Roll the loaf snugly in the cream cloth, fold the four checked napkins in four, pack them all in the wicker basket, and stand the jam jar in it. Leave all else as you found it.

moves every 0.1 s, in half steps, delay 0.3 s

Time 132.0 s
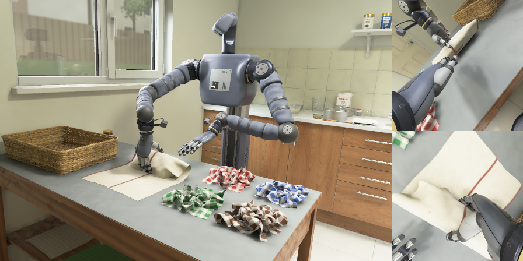C512 R462605559539574555459568439090t515501625i521607624m503606625r487604621l472597606e442540627 L506609587488599491582515556030t556397574i527357597m505346602r482355598l460378585e607570569

L440520513e446516517
Rr500499500 L454514503e458508511
L470508493500500502500e476502501
L482504484
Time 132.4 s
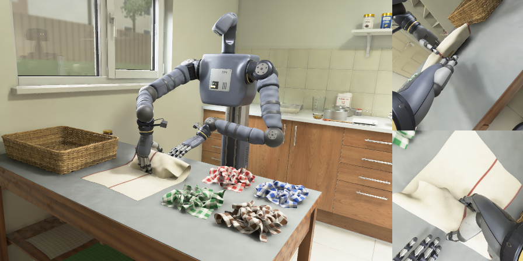C512 R462605559539574555459568439090t515500625i521607624m503606625r487604622l472597606e442540627 L492616593487599490580517557030t556397574i527357597m505346602r482355598l460378585e594578577

Rr500498500 L488502478
L488502480
L490502484
Rr500497501 L494500490
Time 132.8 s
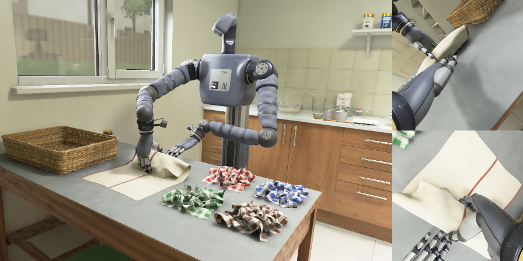C512 R462605559539574555459568439090t515501625i521607624m503606625r487604622l472598606e441540627 L486617591486599490580517557030t556397574i527357597m505346602r482355598l460378585e588579577

L498500494
hold
Rr500498500
hold
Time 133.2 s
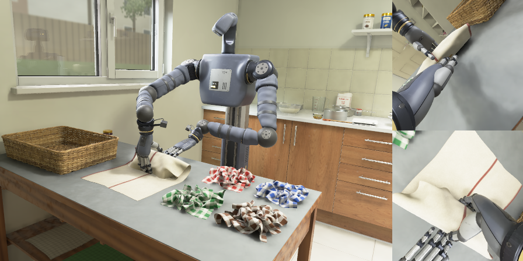C512 R462605559539574555459568439090t515501625i521607624m503606625r487604621l472598606e441540627 L484618588486599490580517557030t556397574i527357597m505346602r482355598l460378585e586578576

R500500500500500500500
Rr500497501
hold
hold
hold
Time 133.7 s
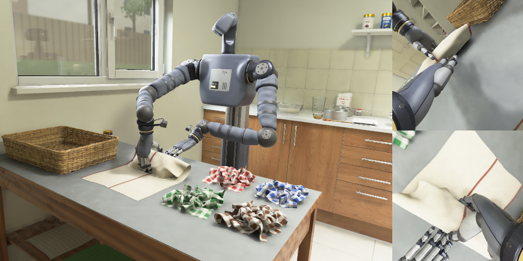C512 R462605559539574555459567439090t515501625i521607624m503606625r487604621l472598606e441540627 L484618588486598490580517557030t556397574i527357597m505346602r482355598l460378585e586578576

R502502502502500500500t500508501i500495502m501496500r500500499l500504498
R502504504504500500500t498492498i500503498m501504497r500507497l500511494
R502504504t500482495i500510494m500510495r500512495l500513492
Rt499478493i499504497m500511495r500512495
Rt499483494i500510493
Rt499493497i500507495m500506498l500504496
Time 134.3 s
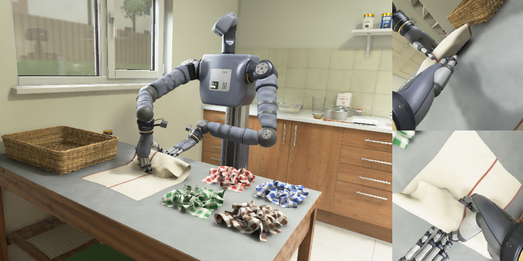C512 R462605559539573556458568439092t514499624i521607624m504606624r487606620l472602604e442540626 L484618588486599490580517557030t556397574i527357597m505346602r482355598l460378585e586578576

Rm500506498
Lr500499499
Rt501500500m500506498
Rt502499500m500506498
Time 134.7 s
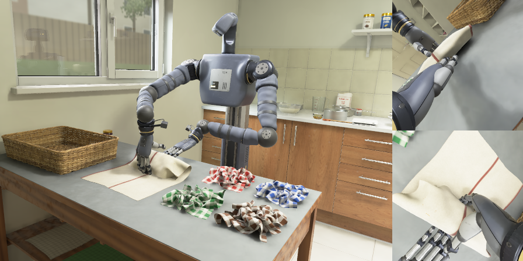C512 R462606560539573556459568440096t513477618i521614619m504614620r487617615l472611597e442540626 L484618588486599490580517557030t556397574i527357597m505347602r482355598l460378585e586578576

Ri501503499m500507498 Lr500500498
hold
R498500498i501502498m500507497
R498500498i501502498m500508497 Lr500499500
R498498498 Lr500499500
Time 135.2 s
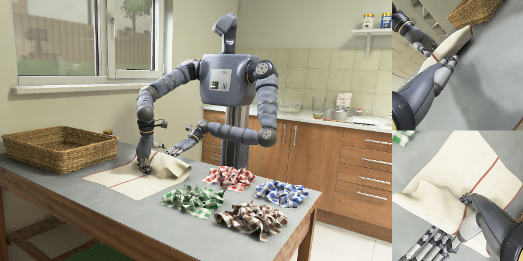C512 R462605560539573556459568440096t515477618i521616618m504615620r487618615l473611597e442540626 L484618588486599490580517557030t556397574i527357597m505347602r482356598l460378585e586578576

Ri500499501
hold
R500500500i499499501
R500498500m500503500
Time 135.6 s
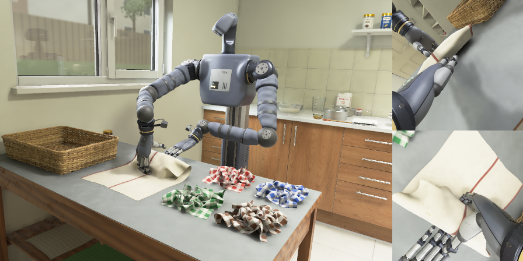C512 R462605560539573556459568440096t515477618i522618616m504617619r487618615l473611597e442540626 L484618588486599490580517557030t556397574i527357597m505347602r482355597l460378585e586578576

Rm500502500 Lr500499499
R500498500
Rm501500500
Rm500499500
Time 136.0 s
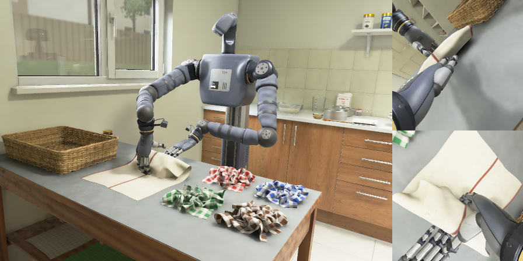C512 R462605560539573556459568440096t515477618i521617618m504620618r487618615l473611597e442540626 L484618588486599490580517557030t556397574i527357597m505347602r482356598l460378585e586578576

Rm500497501
Rm500497501
hold
hold
R496492494t500499499i500502499m500502499r500502498l499504497
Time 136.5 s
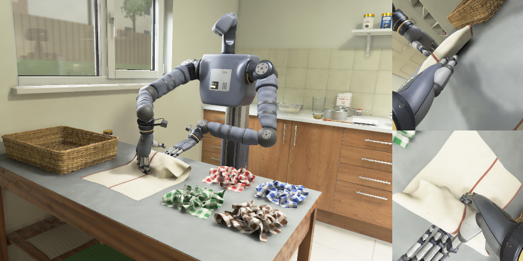C512 R462605560539573556459568440096t515477618i521617617m504619619r487618615l473611597e442540626 L484618588486599490580517557030t556397574i527357597m505347602r482355597l460378585e586578576

R492482488t499495496i500505496m500505496r500505496
R488472480l499504496
R483466476t498496497l499505496
R481462474t501499498
R481462474t501499499
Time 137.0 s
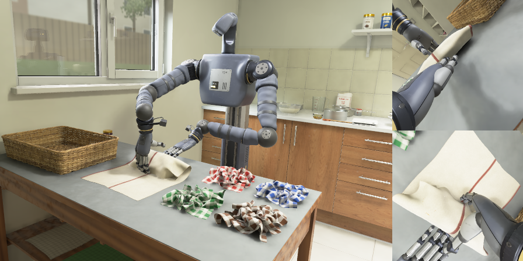C512 R462603559539573556459568440096t515476617i521618617m504619618r487619614l472613596e442539625 L484618588486599490580517557030t556397574i527357597m505347602r482355597l460378585e586578576

R477462476494500504500t501499499
R476464481488500508500
R472466487482500512500
R472466491476500515500
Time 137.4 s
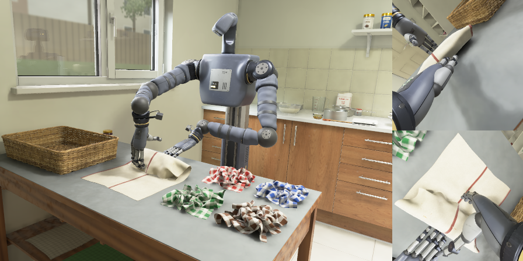C512 R458595553539573556459568440096t515474614i521622614m504623615r487622611l472617592e444534621 L484618588486599490580517557030t556397574i527357597m505347602r482355597l460378585e586578576

R470466493474500517500
R470468495474500519500
R472470493474500517500e465484533
R472470493474500517500
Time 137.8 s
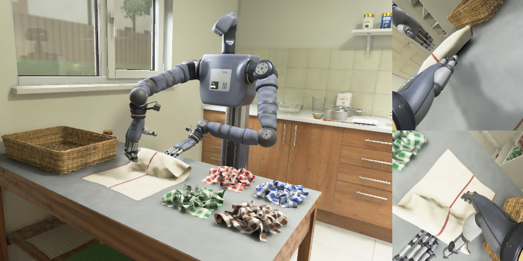C512 R452588549532582546453557432096t514472613i521622614m504623615r487622611l471618592e439530624 L484618588486599490580517557030t556397574i527357597m505347602r482355597l460378585e586578576

R472470493476500517500
R472470493476500517500
R478476494480500514500
R484482496486500510500
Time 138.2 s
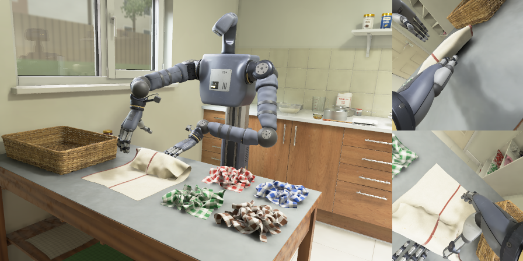C512 R445582547520593529447536423096t514472613i521622614m504623615r487623611l471618592e431527632 L484618588486599490580517557030t556397574i527357597m505347602r482355597l460378585e586578576

R492492498492500504500
hold
R500500500
Lr499499500
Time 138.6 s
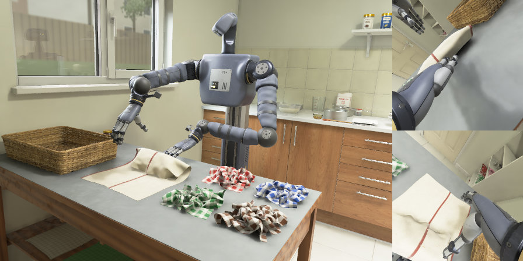C512 R440577546511598516445520419096t514472613i521622614m504623615r487623611l471618592e427526637 L484618588486599490580517557030t556397574i527357597m505347602r482355597l460378585e586578576

hold
L498496498
L496494496
L494492492r500499499
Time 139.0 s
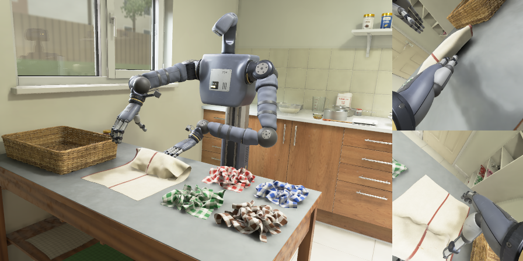C512 R439576545510598514444517419096t514472613i521622614m504623615r487623611l471618592e427526637 L484618588486599490580517557030t556397574i527357597m505347602r482355597l460378585e586578576

L492490490
L492488488r501498498
L492488488r501500499
L492488490
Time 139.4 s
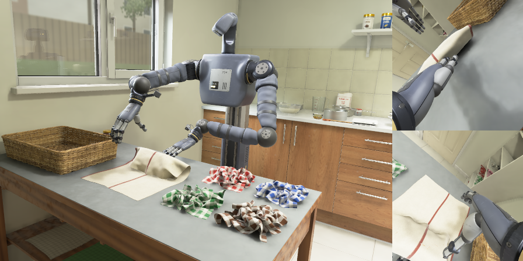C512 R439576545510598514444517419096t514472613i521622614m504623615r487623611l471618592e427526637 L483616587486599490580517557030t556397574i527357597m505347602r482355597l460378585e586578575

L492488488
L490486484r500499498
L488486480r500501500
L486486478
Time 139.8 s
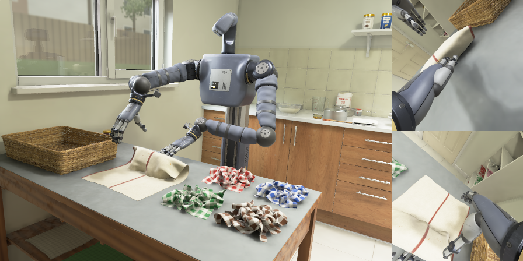C512 R439576545510598514444517419096t514472613i521622614m504623615r487623611l471618592e427526637 L481614584486599490580517557030t556397574i527357597m505347602r483357600l460378585e584577574

L483486474r499497496
L479486472r499495494
L479488470
L477490468e484486480
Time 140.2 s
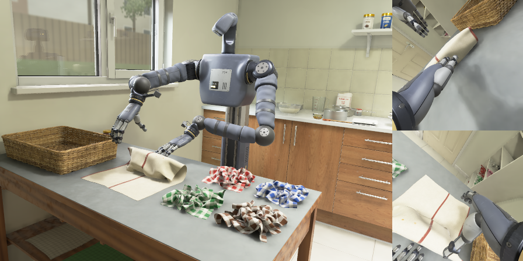C512 R439576545510598514444517419096t514472613i521622614m504623615r487623611l471618592e427526637 L478611580486599490580517557030t556397574i527357597m505347602r483360604l460378585e582575572

L477494466
L477496466r500501500
L477498466r500497496
L479502468
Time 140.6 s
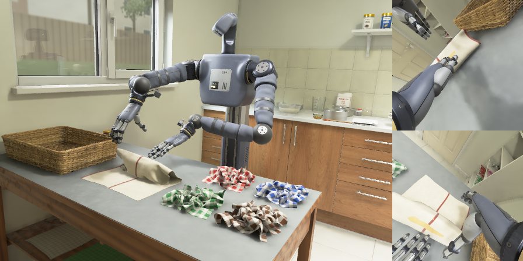C512 R439576545510598514444517419096t514472613i521622614m504623615r487623611l471618592e427526637 L474609573486599490580517557030t556397574i527357597m505347602r483358601l460378585e579573569

L481506472
L486504478
L490502484
L496502492
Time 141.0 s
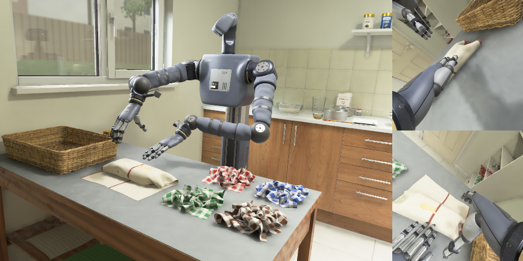C512 R439576545510598514444517419096t514472613i521622614m504623615r487623611l471618592e427526637 L469609566486599490580517557030t556397574i527357597m505347602r483358602l460378585e575571567

hold
hold
hold
hold
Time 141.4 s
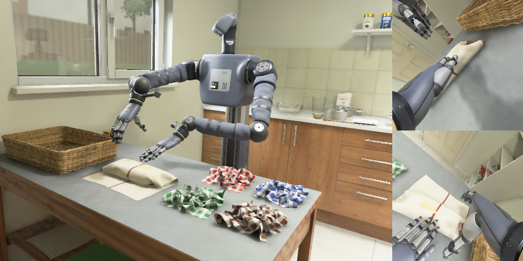C512 R439576545510598514444517419096t514472613i521622614m504623615r487623611l471618592e427526637 L467609563486599490580517557030t556397574i527357597m505347602r483358601l460378585e573570566

hold
Lr500501500
Lr500497496
R502500502 L502500502 B501500500
R504500506 L504500506 B503500500
R506500510 L506500510 B506500500
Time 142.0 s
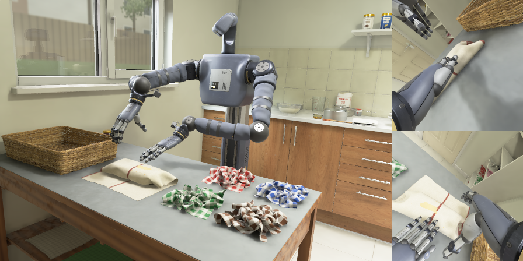C512 R439576545510598514444517419096t514472613i521622614m504623615r487623611l471618592e427526637 L467609563486598490580517557030t556397574i527357597m505347602r483360603l460378585e574570566

R508500512 L508500512 B508500500
R508502514 L510500514 B509500500
R512500518 L510500518 B510500500
R514498522 L512500520e508502502 B512500500
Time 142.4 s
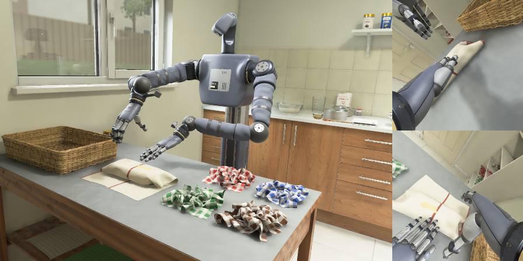C512 R439576545510598514444517419096t514472613i521622614m504623615r487623611l471618592e426527637 L467609564486598490580517557030t556397574i527357597m505347602r483358601l460378585e573570566

R514500522 L515500524e510502502 B513500500
R515502524 L517500524 B514500500
R519502524 L517502526 B515500500
R519500526 L519500526 B516500500
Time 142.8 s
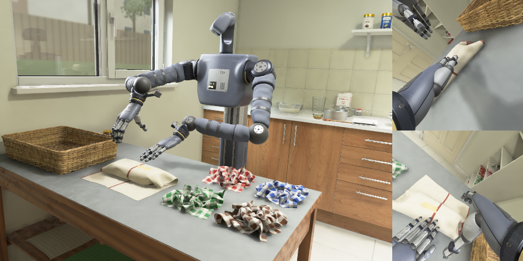C512 R439576546510599514444517419096t514472613i521622614m504623615r487623611l471618592e422527636 L467609563486598490580518557030t556397574i527357597m505347602r483358601l460378585e573571563

R519500528 L519500528 B517500500
R519498528 L519500526 B517500500
R519498526 L519500526 B516500500
R517500524e494496510 L519500526 B515500500
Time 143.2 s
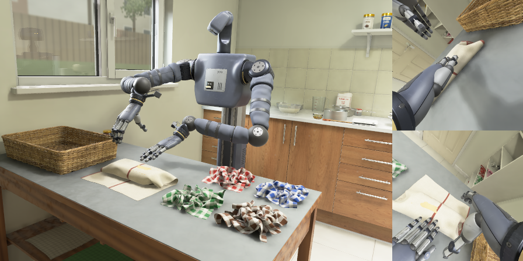C512 R439576546510599514444517419096t514472613i521622614m504623615r487623611l471618592e417528634 L467609564486598490580517557030t556397574i527357597m505347602r483358601l460378585e572573559

R517500526 L517500526 B514500500
R517500524 L515500524 B514500500
R514500522 L514500522 B513500500
R512500518 L512498518e506502502 B511500500
